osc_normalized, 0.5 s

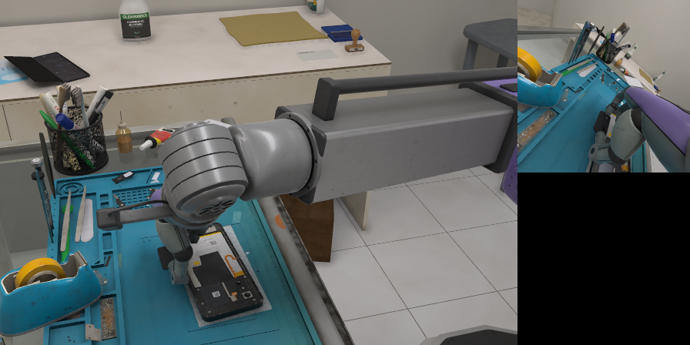R 786 129 27, 3 -2 -100, 4 -100 2, 15, tips 17 23 104, 17 72 105, 7 33 76, -8 29 69, -17 30 61. Camera 828 688 504, -22 -82 -54, -97 25 1

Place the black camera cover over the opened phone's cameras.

[-0.348, 0.285, -0.001, 0.010, -0.053, 0.106, 0.99, 0.000, 0.000, 0.000, 0.000, 0.000, 0.000, 0.000, 0.000, 0.000, 0.000, 0.000, 0.000, 0.000, 0.000, 0.000]
